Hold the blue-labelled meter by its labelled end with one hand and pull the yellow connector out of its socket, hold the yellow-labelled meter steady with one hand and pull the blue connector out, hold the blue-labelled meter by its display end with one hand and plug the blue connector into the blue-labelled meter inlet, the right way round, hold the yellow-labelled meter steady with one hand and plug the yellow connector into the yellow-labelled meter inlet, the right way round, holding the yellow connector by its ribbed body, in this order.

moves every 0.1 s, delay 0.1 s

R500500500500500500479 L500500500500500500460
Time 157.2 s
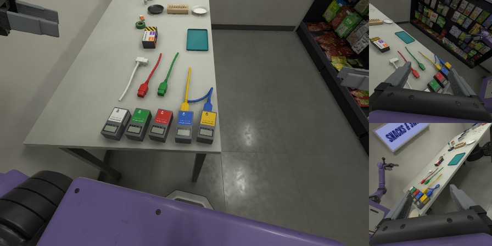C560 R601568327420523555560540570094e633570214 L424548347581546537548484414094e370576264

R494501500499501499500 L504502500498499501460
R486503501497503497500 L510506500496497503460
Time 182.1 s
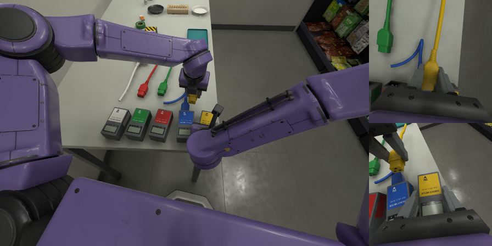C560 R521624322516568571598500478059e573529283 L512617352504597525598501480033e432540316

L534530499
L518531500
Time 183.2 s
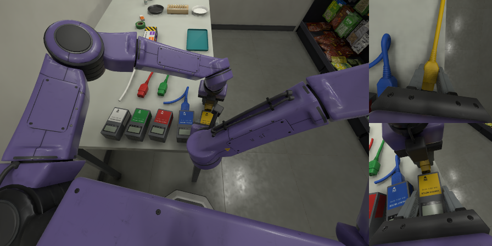C560 R521624322516568571598500478059e573529283 L526629352505596526598501478033e447548319

L495500488
L496500488
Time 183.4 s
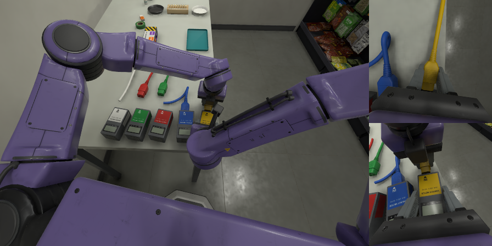C560 R521624322516568571598500478059e573529283 L525629350505597525597500478033e446548319

L496500487499500501500
R500500501 L497500486
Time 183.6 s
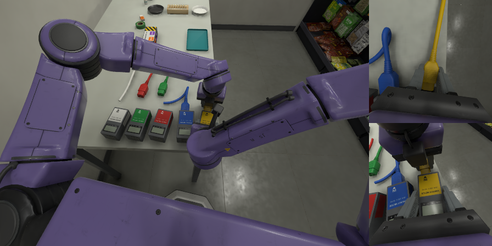C560 R521624322516568571598500478059e573529283 L525629348505597524597500477033e445547319

R501500503 L496501484497499501500
R502500507 L496501482495499501500
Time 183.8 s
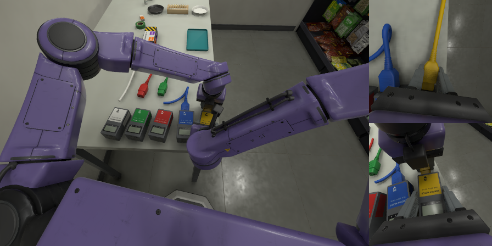C560 R521624322516568572598500478059e573529283 L524629346505597524597501477033e444547319

R503500510 L495502480493499502500
R504500512 L495502480493499502500
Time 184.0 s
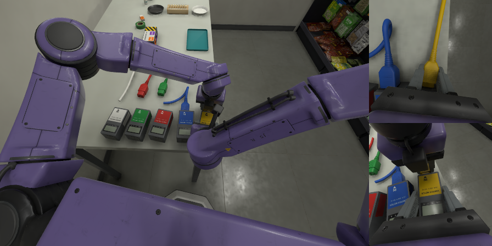C560 R521624322516569571598500479059e574529283 L524630345505597523598500478033e444547319

R504501513501501500500 L496502481493499502500
R504501513 L497502483493500502500
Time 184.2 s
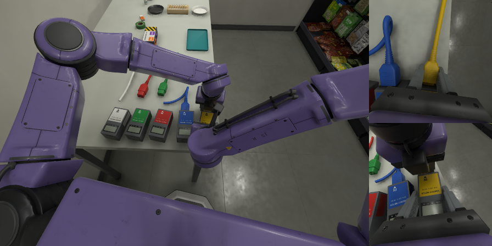C560 R521624322515570570598500480059e575529282 L523630344505597522598500479033e443547319

R503501509 L499501490497501501500
R502502505 L501500496500502501500
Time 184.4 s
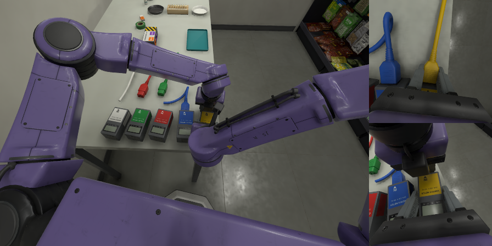C560 R521623322515570570598500480059e576529283 L523630343504598521598500480033e443547319

R501502501 L502499500503502500500
R500501498 L502498503504502500500
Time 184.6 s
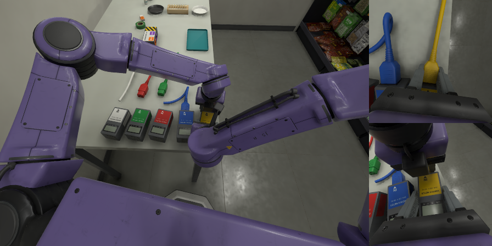C560 R521624322515569570598500479059e575529282 L523630343505597522598500479033e443546319

hold
R500500500 L500500501501501500500
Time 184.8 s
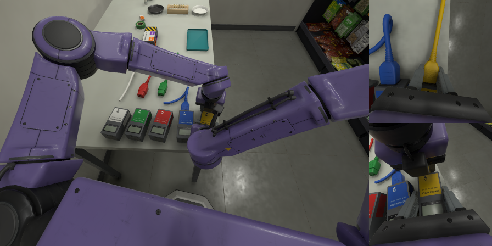C560 R521624322516568571598500478059e574529283 L524629343505597524597501478033e443546319

R500500500 L500500500500500500500
hold
L500500500
hold
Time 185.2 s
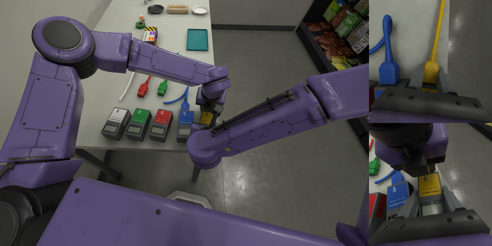C560 R521624322516568572598500478059e574529283 L524629343505597524597500478033e443546319

hold
R500500500500500500510 L500500500500500500517
R500500500500500500507
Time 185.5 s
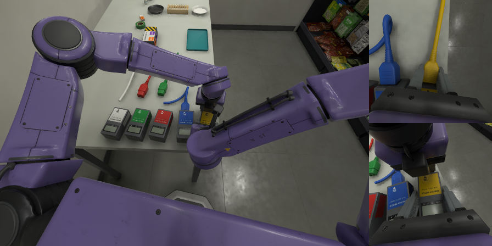C560 R521624322516568571598500478060e574529283 L524629343505597524597500478033e443546319

hold
hold
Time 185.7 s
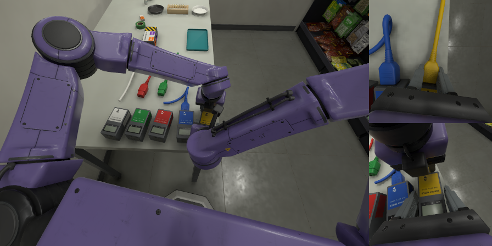C560 R521624322516568572598500478066e574529283 L524629343505597524597500478033e443546319

hold
hold
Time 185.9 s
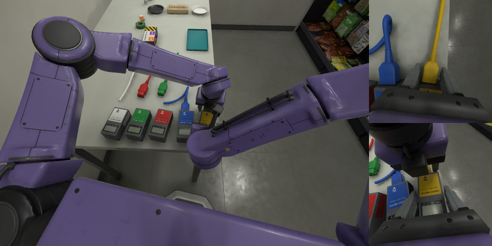C560 R521624322516568571598500478066e574529283 L524629343505597524597500478050e443546319

R500494500 L500494500
R500485500 L500482500
R501472500 L498467500
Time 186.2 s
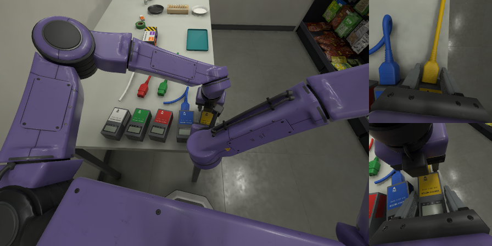C560 R521624322516568571598500478066e574529283 L524629343505597524597500478050e443546319

R503461500e518479478 L494454501502500499500
R509454502e525478473 L484450501505500496500
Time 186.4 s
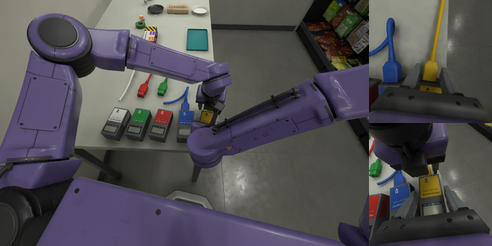C560 R521620322516568571598500478066e575527281 L524625343505597524597500478050e442544318

R517454506e533480469 L471453503509500492500
R524458509e538486469 L460460504512500489500
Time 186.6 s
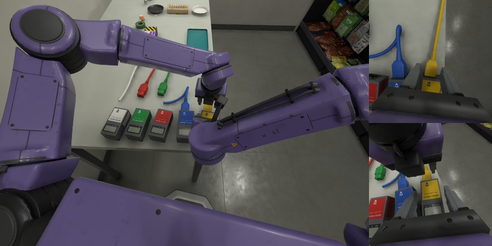C560 R522613322516568571598500478066e579523277 L522617343506596526597499478050e439540316

R530464512e539491470 L455467505513500488500
R530471512e536495472 L458473504513500488500
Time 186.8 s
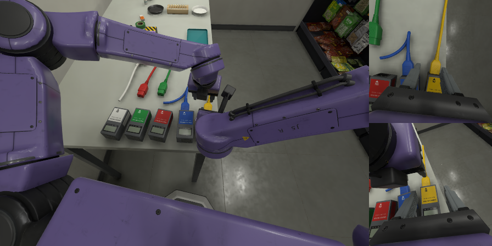C560 R525606324516568571598500478066e585521272 L516610344512594532597495478050e429537314

R527477510e530498477 L464478503511500490500
R520484507e521499483 L475485502508500493500
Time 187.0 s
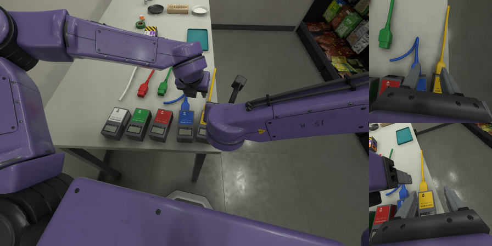C560 R531600326516568571598500478066e591520267 L509605345518590539597490477050e418536310

R512490504 L485491501
hold
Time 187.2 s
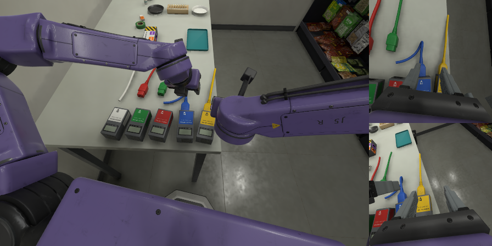C560 R534597327516568571598500478066e595520264 L504602345523587544596486476050e410537307

hold
L500500500500500500500
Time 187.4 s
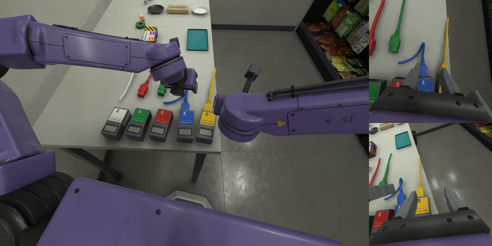C560 R536596328516568571598500478066e597520263 L502601345524586545596486476050e408537306

hold
hold
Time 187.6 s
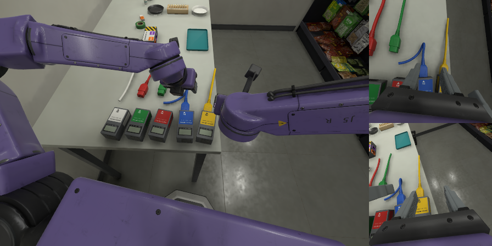C560 R536596328516568571598500478066e597520263 L502601345524586545596486476050e408537306

L500500500
hold
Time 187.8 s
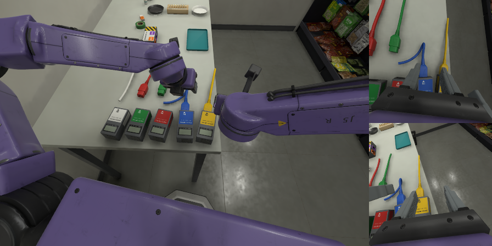C560 R536596328516568571598500478066e597520263 L502601345524586545596486476050e408537306

hold
hold
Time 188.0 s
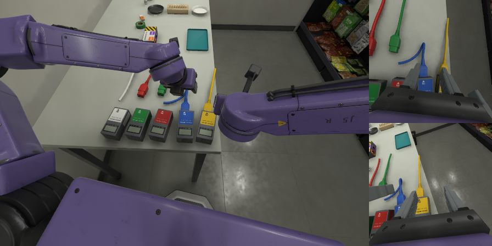C560 R536596328516568571598500478066e597520263 L502601345524586545596486476050e408537306

hold
hold
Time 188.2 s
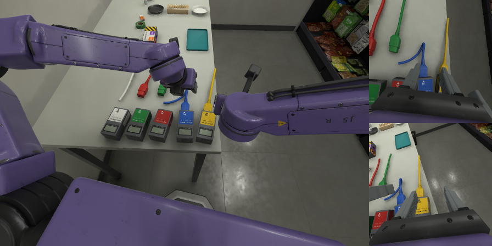C560 R536596328516568571598500478066e597520263 L502601345524586545596486476050e408537306

done
